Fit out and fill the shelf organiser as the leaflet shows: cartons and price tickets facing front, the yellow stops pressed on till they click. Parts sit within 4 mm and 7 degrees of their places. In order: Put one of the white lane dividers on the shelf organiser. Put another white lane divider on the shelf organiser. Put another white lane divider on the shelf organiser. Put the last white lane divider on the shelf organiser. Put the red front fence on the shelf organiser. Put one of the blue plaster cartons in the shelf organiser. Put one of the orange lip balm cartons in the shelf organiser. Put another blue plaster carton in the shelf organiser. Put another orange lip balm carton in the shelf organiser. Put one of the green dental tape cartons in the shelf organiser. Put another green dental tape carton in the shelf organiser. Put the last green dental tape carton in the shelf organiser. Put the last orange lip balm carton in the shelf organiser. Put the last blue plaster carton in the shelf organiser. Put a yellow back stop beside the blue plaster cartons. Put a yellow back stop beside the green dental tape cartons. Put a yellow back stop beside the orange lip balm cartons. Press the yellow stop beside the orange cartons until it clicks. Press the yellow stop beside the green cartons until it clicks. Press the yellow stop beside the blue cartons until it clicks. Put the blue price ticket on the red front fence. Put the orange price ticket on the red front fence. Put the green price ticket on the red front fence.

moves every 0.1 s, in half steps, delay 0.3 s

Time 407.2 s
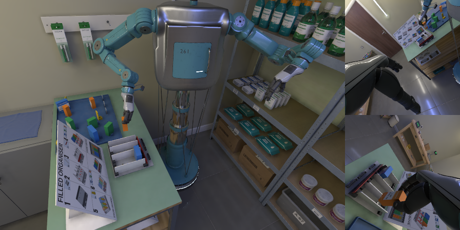C540 R447665433466593489533501406027t515526624i521568626m504568625e406602514 L621609426500600500584500554096t515512623i521394624m504394625e653591499

Rt500510498i500493498m501496499
hold
R500504500499498498500
R502522499501494497500
R502544499503492497500
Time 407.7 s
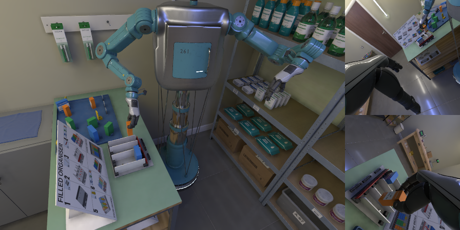C540 R451670432466593486539500408027t515526624i521568625m504568625e409607512 L621609426500600500584500554096t515512623i521394624m504394625e653591499

R503562501503492497500
R503570503
R503570503499498498500
R503564503
R503546503
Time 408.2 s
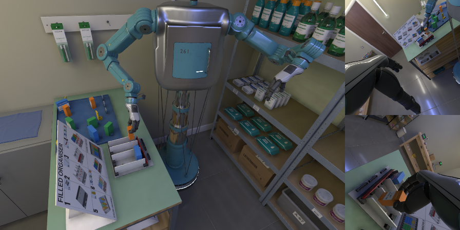C540 R452681432469594485544501410027t515526624i522567625m505568625e411609512 L621609426500600500584500554096t515512623i521394624m504394625e653591499

R503528503
R503512501
Rt502511497
R500500500
hold
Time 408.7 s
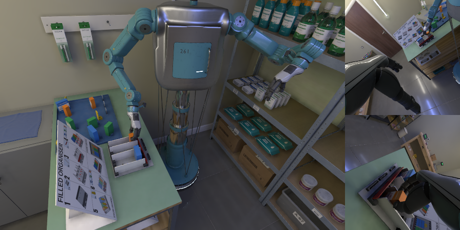C540 R453694432470594485545500411027t515526624i522567625m505568625e417615513 L621609426500600500584500554096t515512623i521394624m504394625e653591499

Rt501508499i499495499m500497500
Rt500503500i500498500m500499500
Rt500499500i500501500m500501500
Rt500499500
Rt500498500i500502500m500502500
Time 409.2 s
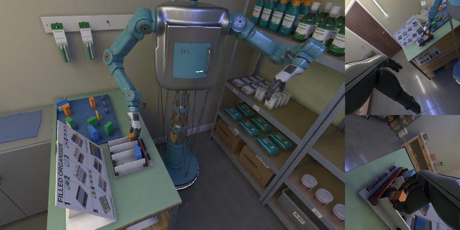C540 R453694432469594485545500411027t515526624i521568625m505568626e418616513 L621609426500600500584500554096t515512623i521394624m504394625e653591499

Rt500498500i500502500m500503500
Rt500497500i500503500m500503500
Ri500502500
hold
hold
R500498500
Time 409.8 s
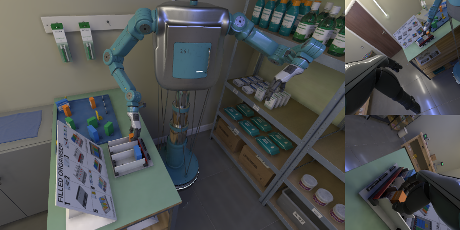C540 R453694432470594485545500411033t515523625i521571625m505571626e418615513 L621609426500600500584500554096t515512623i521394624m504394625e653591499

R500482500
R494466501502504499500
R460458505504524494500
R423462509508546488500e473468519
R389474513508566483500e477468528
R371486514508578479500
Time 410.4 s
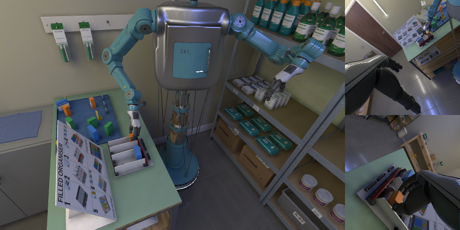C540 R452690432470594485544500410036t515521625i521572625m505572626e416614513 L621609426500600500584500554096t515512623i521394624m504394625e653591499

R361492519505584478500
R360492519501584478500
R362494520497582479500
R371498521495578480500
R401510518495560485500e510508507
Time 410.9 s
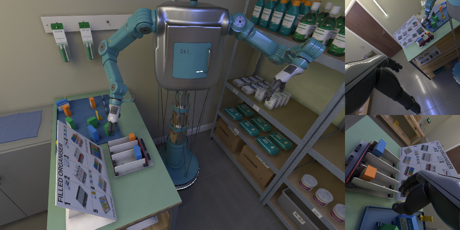C540 R424684437484599506485504401036t515521625i521572625m505572626e411606521 L621609426500600500584500554096t515512623i521394624m504394625e653592499

R433518513496540491500e509510500
R468512506497520497500
R490504502
hold
R502500499501500502500
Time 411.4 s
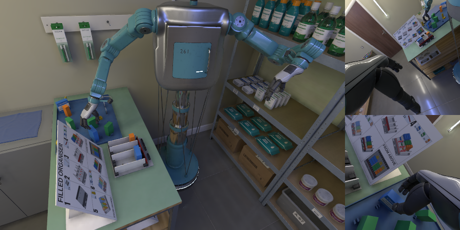C540 R395685442506600506432508427036t515521625i521572625m505572626e413606525 L621609426500600500584500554096t515512623i521394624m504394625e653592499

hold
hold
R497518497
R497534497
R497540499
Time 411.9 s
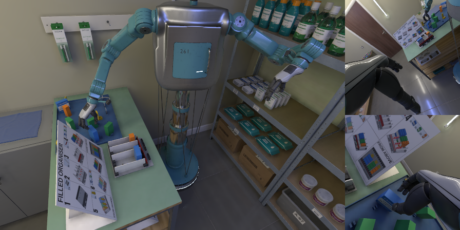C540 R394685442505600505430508429036t515521625i521572625m505572626e414607525 L621609426500600500584500554096t515512623i521394624m504394625e653591499

R499534498
R500520500
hold
R500500500
hold
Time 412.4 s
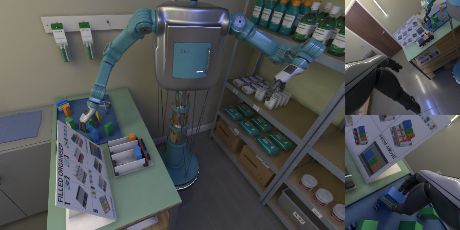C540 R393693441505600505430508429036t515521625i521572625m505572626e416611522 L621609426500600500584500554096t515512623i521394624m504394625e653591499

Rt500504500i500497500m499497500
Rt500506500i500495500m499494500
Rt500506500i500495500
Rt500506500i500495500m500494500
Rt500505500i500495500m500494500
Rt500500499i500494500m500499500
Rt500504499i500498499m500499499
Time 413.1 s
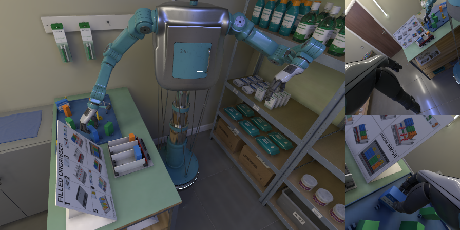C540 R393693442505600505430508429027t515526625i521568625m504567626e416611522 L621609426500600500584500554096t515512623i521394624m504394625e653591499

Rt501509498i499497499m501498499
Rt501513497i499496498m501496498
Ri499494498
Rt501512497i500493498m500495498
hold
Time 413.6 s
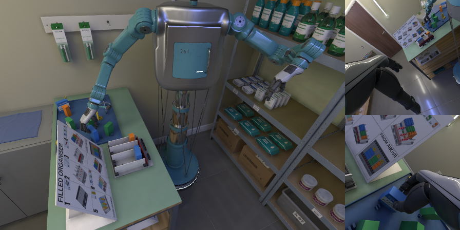C540 R393693442505600505430508429023t515527625i521565625m504565626e416611522 L621609426500600500584500554096t515512623i521394624m504394625e653591499

hold
R500480500
R502456499
R515430495502500499500
R533412491503502497500e476468511
R563414480507506492500e481482491
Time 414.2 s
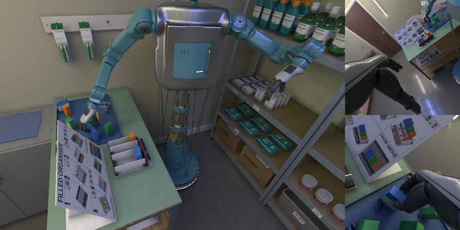C540 R393692441505600505430507429021t515529624i521565625m504565625e416611522 L621609426500600500584500554096t515512623i521394624m504394625e653592499

R591428468510510489500e491504465
R607448454512512488500e500528436
R611466445512514488500
R609476435510516489500
R605480426508518490500
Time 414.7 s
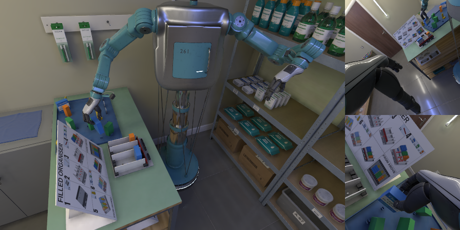C540 R406672437510599509427514433021t515529624i521565625m504565625e412606522 L621609426500600500584500554096t515512623i521394624m504394625e653591499

R598484416507520490500
R591488411505522491500
R583496406502524495500
R573504408501522497500
R550518431499516498500
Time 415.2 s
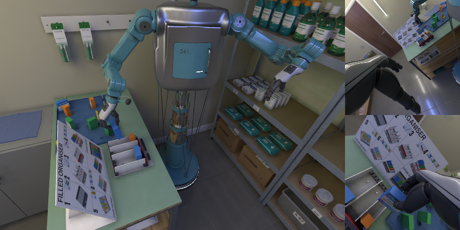C540 R435665419522596515420526447021t515529624i521565625m504565625e420620495 L621609426500600500584500554096t515512623i521394624m504394625e653592499

R528528459500510500500
R510520482
hold
R500502500497500499500
hold
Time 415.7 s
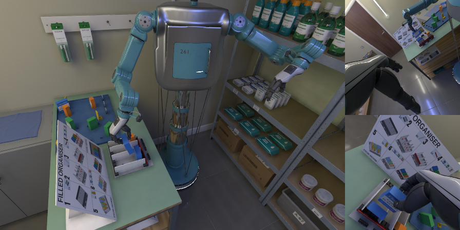C540 R451668399526596513412529462021t515529624i521565625m504565625e438624472 L621609426500600500584500554096t515512623i521394624m504394625e653592499

hold
R501522502499498503500
R503548503497498503500
R505564502
R504570500498500501500
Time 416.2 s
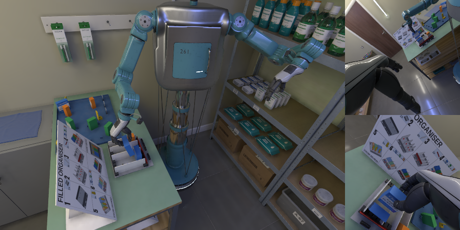C540 R452669399527596511412529462021t515529624i521565625m504565625e438624472 L621609426500600500584500554096t515512623i521394624m504394625e653592499

R503570501
R501564502e510502502
R503548503
R505528502
R503512501
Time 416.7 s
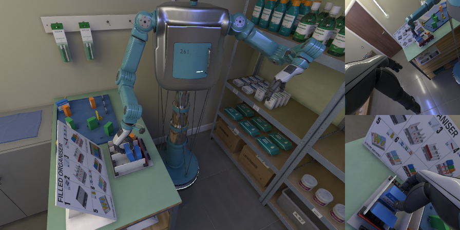C540 R452685399525596511412527461021t515529624i521565625m504565625e442627474 L621609426500600500584500554096t515512623i521394624m504394625e653592499

hold
hold
Rt500508498i500495499m500496499
Rt500503500i500498500m500499500
Rt500499500i500501500m500501500
Rt500499500i500501500m500501500
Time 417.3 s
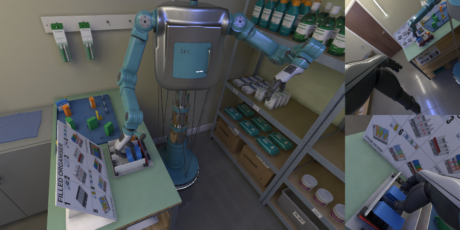C540 R453692399525596510412527461021t515529624i521565625m504565625e443627474 L621609426500600500584500554096t515512623i521394624m504394625e653591499

Rt500498500i500502500m500502500
Rt500498500i500503500m500503500
Rt500497500i500503500m500503500
hold
hold
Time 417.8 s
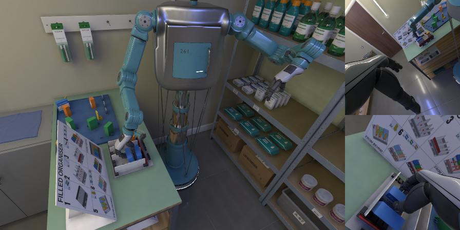C540 R453692399525596510412527461026t515526625i522567626m504567626e443627474 L621609426500600500584500554096t515512623i521394624m504394625e653591499

hold
hold
R500492500
R500484500
R500478500
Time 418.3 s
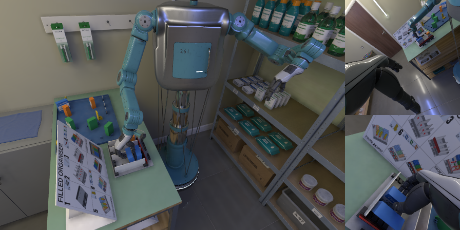C540 R453692399525596510412527461031t515524625i522569626m504570626e443627474 L621609426500600500584500554096t515512623i521394624m504394625e653591499

R498474505501502502500
R487470534498516510500
R473470567495532518500
R458482598494546525500
R447494616495556528500e490514581
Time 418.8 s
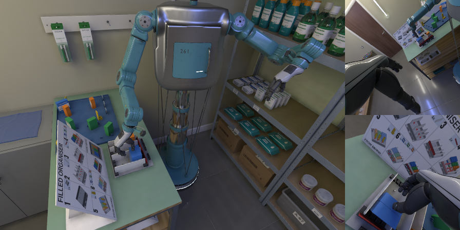C540 R452687400524597510411526463031t515523625i522569626m504570626e442627475 L621609426500600500584500554096t515512623i521394624m504394625e653591499

R441500623498558529500e491508578
R437500623502556528500
R433500620504552524500
R431500619505548522500
R427502616506546517500e487488569
